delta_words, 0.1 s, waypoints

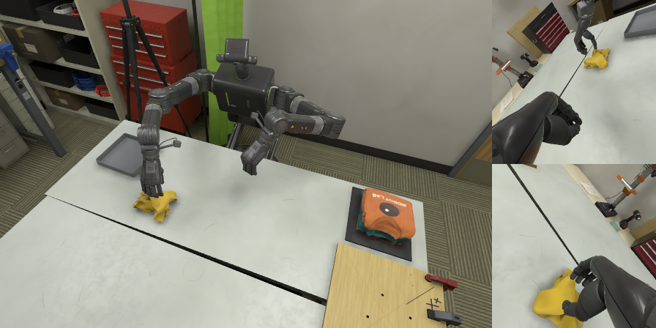R -320 904 707, 1 99 12, 4 12 -99, 42, tips 15 18 125, 21 75 126, 4 75 125, -13 76 122, -28 77 109. L 35 835 759, 2 100 4, 79 -3 61, 0, tips 14 -44 123, 22 -52 126, 4 -50 125, -13 -51 121, -27 -53 110. Base. Camera 1026, 2 73 68, 100 -2 0

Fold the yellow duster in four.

R left 31 down 20 near 17 tipaway 3 cw 3 tipleft 1 open 1t500500500i501500500m500500500r500499500l500500500 L right 1 open 1t500497499i499503500m500501500r500500500l500500500 B500499500
